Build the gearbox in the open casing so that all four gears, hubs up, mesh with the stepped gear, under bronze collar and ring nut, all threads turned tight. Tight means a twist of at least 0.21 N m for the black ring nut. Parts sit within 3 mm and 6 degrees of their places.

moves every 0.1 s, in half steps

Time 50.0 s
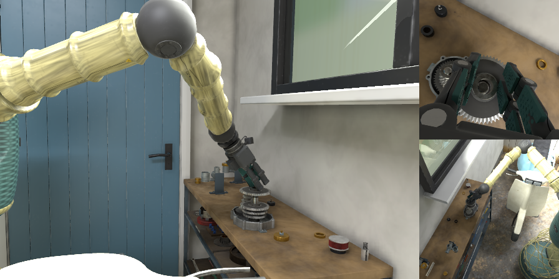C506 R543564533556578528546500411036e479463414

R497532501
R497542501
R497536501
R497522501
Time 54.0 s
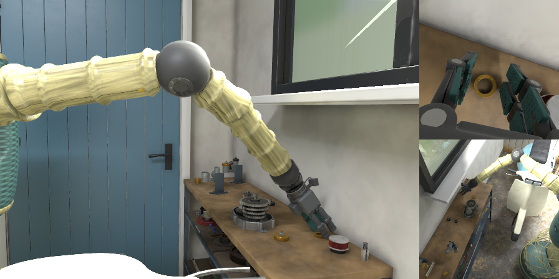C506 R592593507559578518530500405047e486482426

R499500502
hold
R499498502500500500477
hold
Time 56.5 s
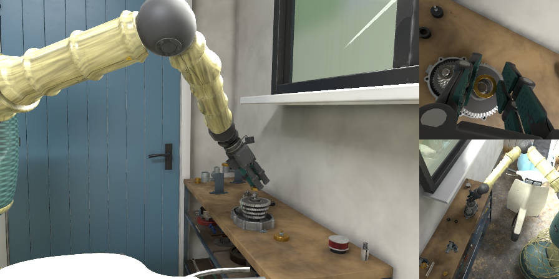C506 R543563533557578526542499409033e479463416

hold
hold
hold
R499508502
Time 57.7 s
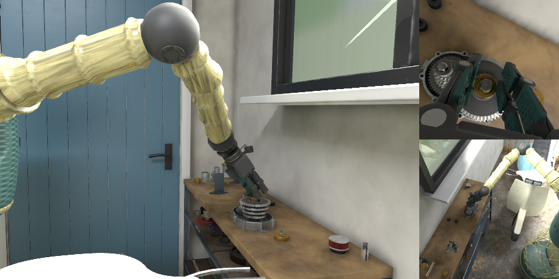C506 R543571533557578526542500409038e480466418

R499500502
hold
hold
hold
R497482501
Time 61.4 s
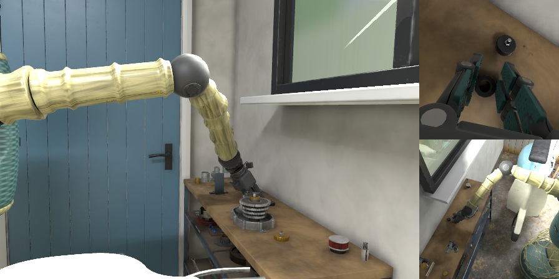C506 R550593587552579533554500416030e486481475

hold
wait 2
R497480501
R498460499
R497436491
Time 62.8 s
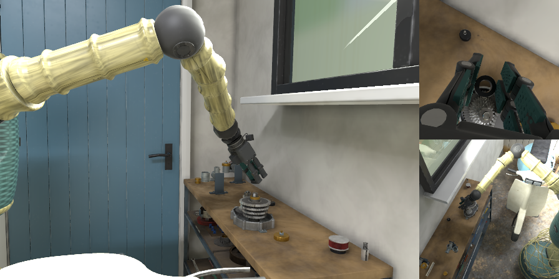C506 R546562556554579529547500412030e482460441

R485484398500508500500
R485492401500508500500e485508401
R486500411497506501500e486514411
R491514438497504501500e491512446
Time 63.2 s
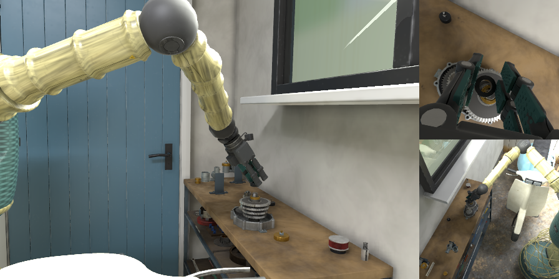C506 R543561536556579527543500410030e479461420

R495524468e498514474
R497518491500502500500e501510491
hold
R498498499
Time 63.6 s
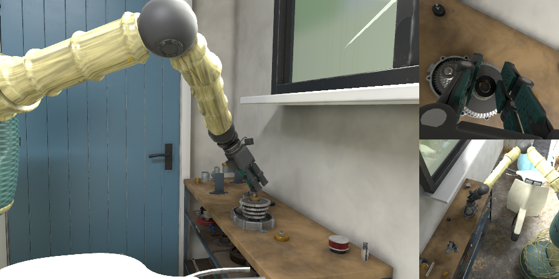C506 R543564533556579526542500409030e479463416

hold
hold
R500502500
R501506498
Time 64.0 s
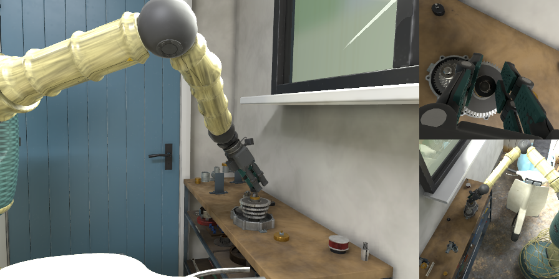C506 R543564533556579526542500409030e479463416

R501508498
R500508500
R497508501
R497508501
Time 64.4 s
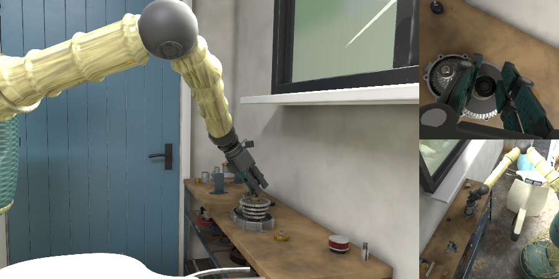C506 R543566533556579526542500409030e479464416

R500508500
R500506500
hold
R500498500
hold
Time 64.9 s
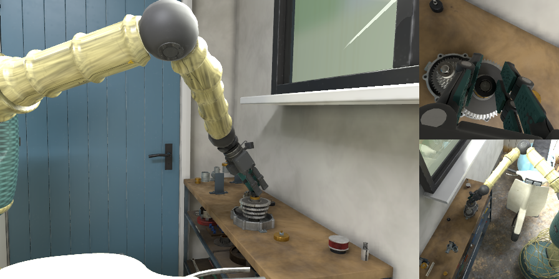C506 R543567533556579526542500409030e480464417

hold
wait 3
R498498499500500500510
hold
hold
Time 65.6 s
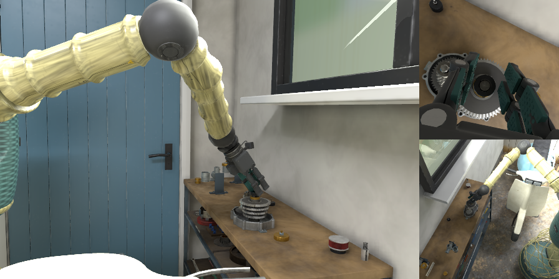C506 R543567533556579526542500409041e480464417

hold
R500500500497500505500
R500500500490500518500
R497500501487500527500
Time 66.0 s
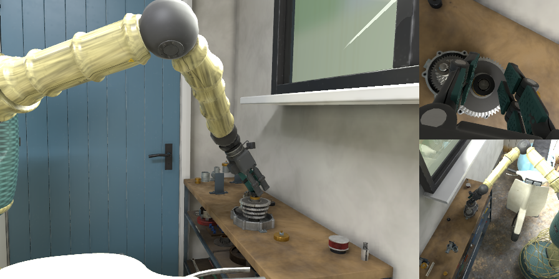C506 R543567532553581525542500409040e480462419

R496500502486500532500
R496502499485500533500
R497504498485500533500
R498506499485500533500
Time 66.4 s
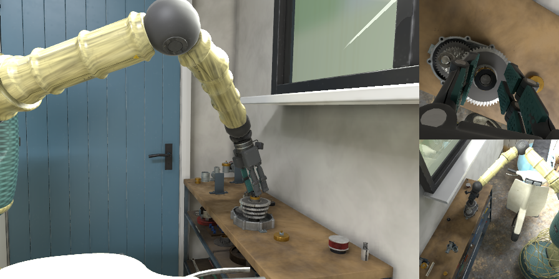C506 R542568532529595514542500409040e481461426

R496504502484500530500
R494506501484500530500
R494506498486502532500
R496506499489502527500
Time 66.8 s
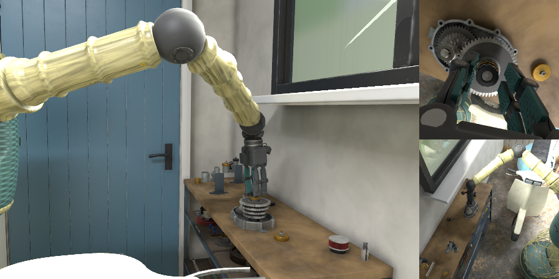C506 R542569532509600504542500409040e483464434

R497504501494500513500
hold
hold
R497496501500500500500
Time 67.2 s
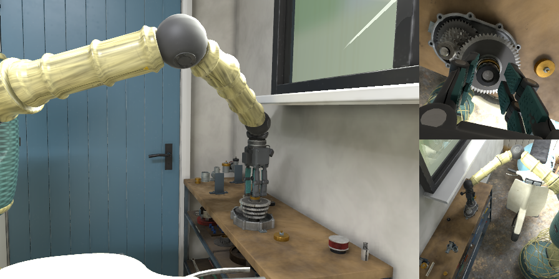C506 R541570532500600500542500409040e484466437

hold
R500500500
hold
R497498501500498500500
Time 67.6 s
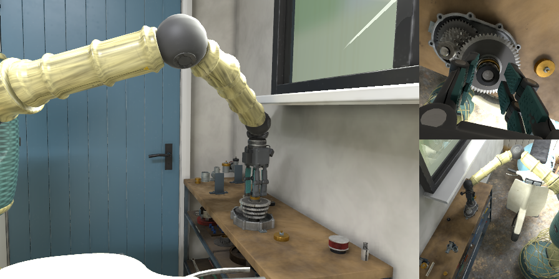C506 R541570532500600500542500409040e484466437

R497498501500486500500
R499498502500472500500
R499500502500458500500
R499500502500446500500
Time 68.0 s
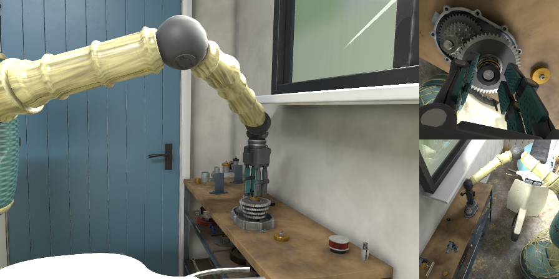C506 R541570532500600500559500419040e484467436

R497498501500426500500
R497498501500410500500
R498500499500402500500
R500500500500400500500
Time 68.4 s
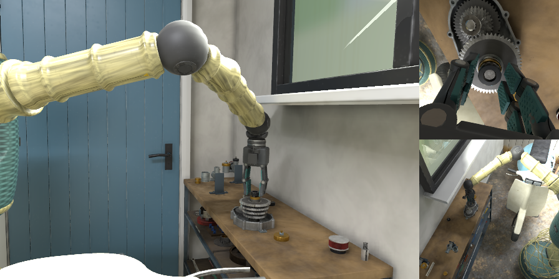C506 R541570532500600500595500470040e485470434

R499498502500402500500
R499498502500402500500
R499498502500400500500
R500498500500400500500
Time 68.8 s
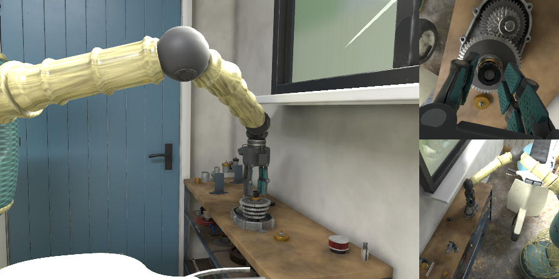C506 R541570532500600500594500535040e485473433

R497500501500402500500
R497500501499402502500
R499498502499402502500
R499498502500402500500
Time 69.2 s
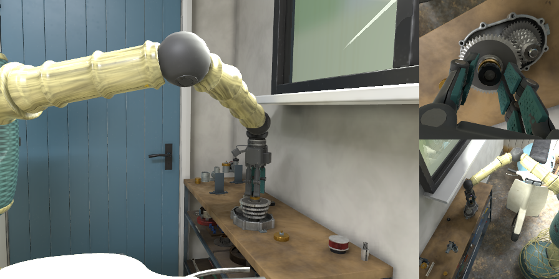C506 R541570532500600500536500593040e486476432

R497500501500400500500
R498500499500402500500
R500500500500416500500
R499498502502434501500
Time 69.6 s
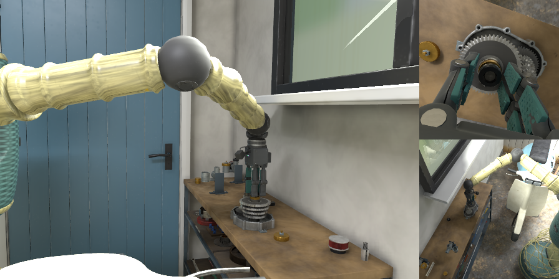C506 R541570532500600500467500594040e486478431

R499498502500462500500
R497498501500486500500
hold
R500500500500502500479
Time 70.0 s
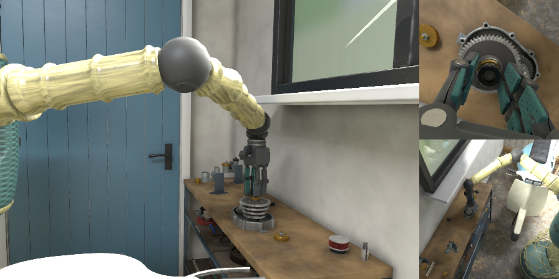C506 R541570532500600500451500587040e486479430

R500500500
R499500502500500500500
hold
R498498499500504500500
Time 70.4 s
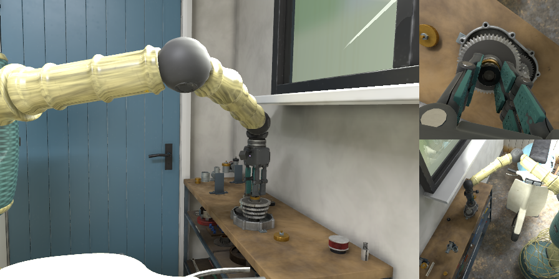C506 R541570532500600500451500587029e486479430

R498498499500524500500
R498500499500552500500
R497500501498578499500e495470514
R498500499498594499500
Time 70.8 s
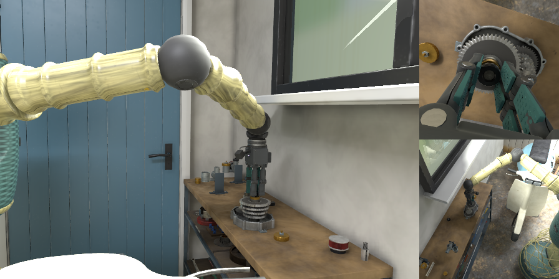C506 R541570532500600500485500599029e486476432

R498500499500602500500
R498500499500604500500
R498500499498604499500e497476512
R498500499498602499500
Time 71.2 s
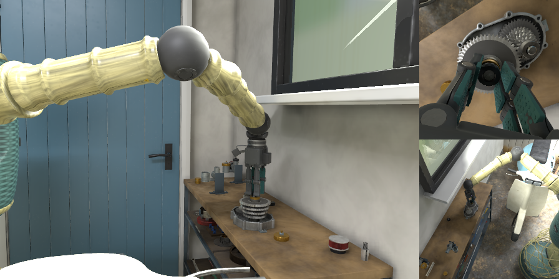C506 R541570532500600500550500587029e485472434

R498500499500602500500
R498500499500604500500
R498500499498604499500
R498500499498604499500
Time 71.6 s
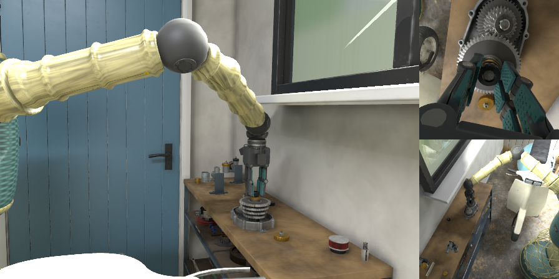C506 R541570532500600500599500517029e484468436

R498500499498602499500
R498500499498602499500
R498500499500602500500
R498500499498602499500e493472522
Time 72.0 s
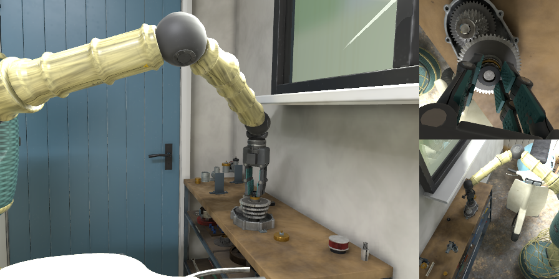C506 R541570532500600501582500443028e484464438

R498500499497606501500
R498500499499606502500
R498500499498608499500
R498500499498608499500
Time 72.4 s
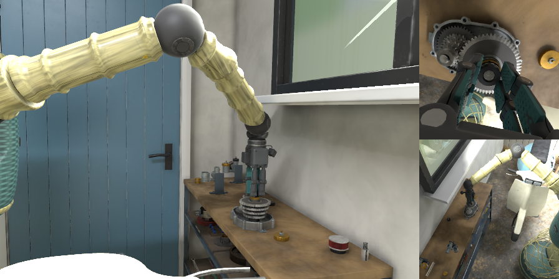C506 R541570532500600501516501401028e482458443

R498500499498608499500
R498500499498608499500e488466533
R498500499497608501500
R498500499497608501500
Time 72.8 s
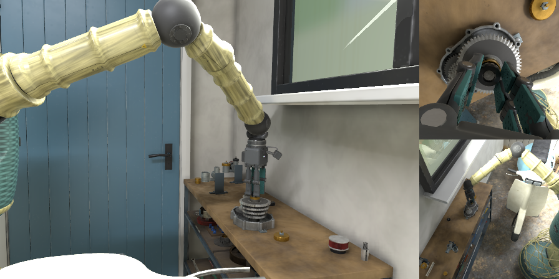C506 R541570532500600501447501415028e480452449

R498500499498602499500
R498498499498586499500e490478525
R498498499497564501500
R498498499497534501500
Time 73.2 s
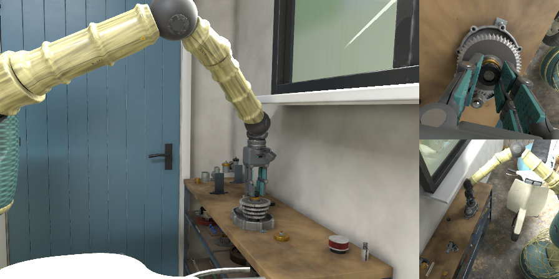C506 R541570532500600501403500474028e478447454

hold
hold
R498498499500498500511
hold
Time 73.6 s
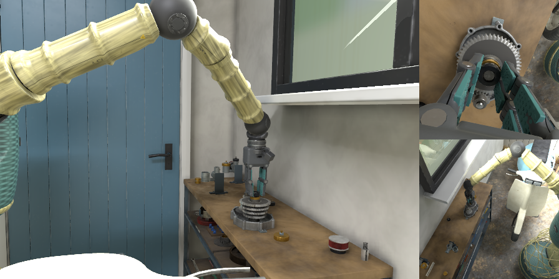C506 R541570532500600501402500478029e477446454

hold
hold
hold
R499500502500482500500
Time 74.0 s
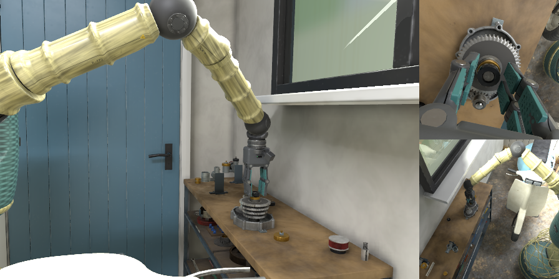C506 R541570532500600500402500478040e477446454

R499500502500456500500
R498500499500428500500
R498498499500408500500
R498500499500398500500
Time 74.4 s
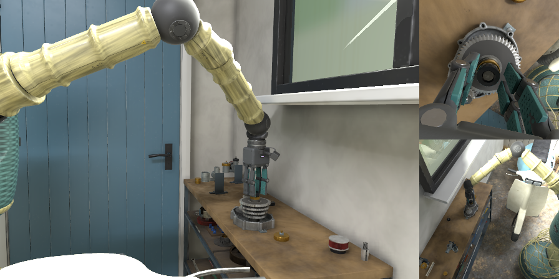C506 R541570532500600500425500434040e479451449

R499500502500396500500
R499498502500394500500
R499500502500394500500
R499498502500396500500
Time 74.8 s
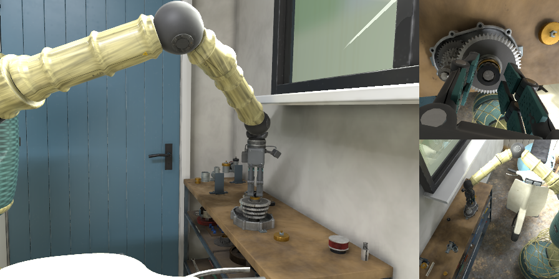C506 R541570532500600500496500400040e482458443

R499500502499396502500
R497500501499396502500
R497500501502396501500
R499498502502394501500
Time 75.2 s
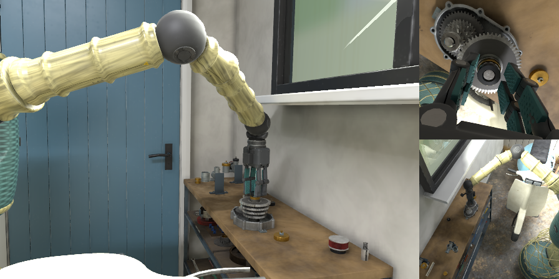C506 R541570532500600500568500427040e483464439

R500498500500396500500
R500500500500396500500
R499500502500394500500
R497498501500396500500
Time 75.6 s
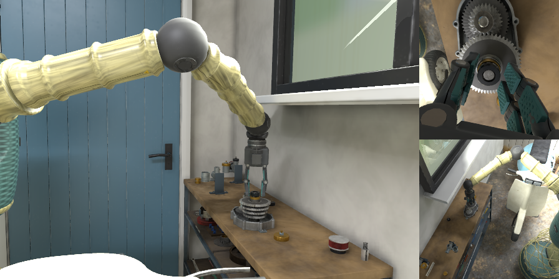C506 R541570532500600500600500497040e485468436

R497500501500396500500
R499498502500396500500
R499498502499394502500
R497500501499396502500
